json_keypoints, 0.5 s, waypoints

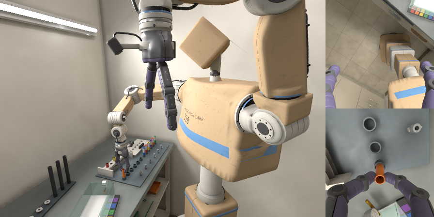R 364 -313 71, -1 1 -100, -58 81 1, 10, tips 0 -13 145, 0 13 146. L 328 244 554, 0 0 -100, 0 -100 0, 126, tips 0 75 146, 0 -74 147. Base. Camera 430 564 646, -32 -91 -25, -94 33 -1
{"right": {"points": [365.0, -314.1, 190.8, 372.9, -325.1, 70.6, 355.4, -300.8, 71.0], "thumb": [0.0, -13.2, 145.4], "index": [0.0, 13.3, 145.8]}, "left": {"points": [328.0, 243.8, 674.0, 327.8, 170.7, 554.0, 327.8, 316.8, 554.0], "thumb": [0.0, 74.5, 146.0], "index": [0.0, -74.1, 146.5]}, "base": [0.0, 0.0, 0.000]}

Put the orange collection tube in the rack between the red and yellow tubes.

{"right": {"points": [380.1, -342.8, 250.3, 385.1, -349.3, 130.2, 373.5, -333.0, 130.4], "thumb": [0.0, 2.1, 138.7], "index": [0.0, -9.0, 135.2]}, "left": {"points": [327.6, 243.7, 674.4, 327.6, 170.5, 554.5, 327.5, 316.6, 554.4]}, "base": [-0.1, 0.0, 0.001]}
